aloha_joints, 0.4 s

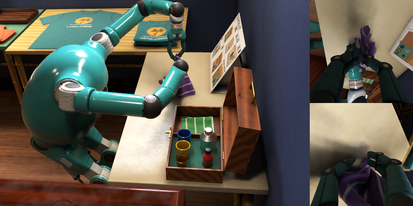R joints 113 32 -68 85 -71 70 133, 452 148 828, -28 49 -82, -42 71 57, 27, tips 0 -23 145, 12 22 146, -12 22 146. L joints 133 84 -77 105 -62 94 65, 483 217 974, -1 -17 -99, 98 19 -5, 0, tips 0 6 146, 12 -6 147, -12 -8 148. Torso joints 326. Base. Camera 640 -1384 1825, -14 81 -57, 99 13 -6
[2.319, 1.462, -1.336, 1.829, -1.078, 1.638, 1.138, 0.00, 0.000, 0.006, 0.146, 0.012, -0.006, 0.147, -0.012, -0.008, 0.148, 1.976, 0.563, -1.195, 1.481, -1.233, 1.214, 2.314, 0.22, 0.000, -0.023, 0.145, 0.012, 0.022, 0.146, -0.012, 0.022, 0.146, 0.326, 0.000, 0.000, 0.000]

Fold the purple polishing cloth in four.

[2.323, 1.461, -1.330, 1.828, -1.078, 1.644, 1.130, 0.00, 0.000, -0.022, 0.129, 0.012, 0.015, 0.136, -0.012, 0.015, 0.135, 1.971, 0.566, -1.197, 1.485, -1.235, 1.213, 2.314, 0.31, 0.000, -0.033, 0.148, 0.012, 0.022, 0.146, -0.012, 0.022, 0.146, 0.325, 0.000, 0.000, 0.000]
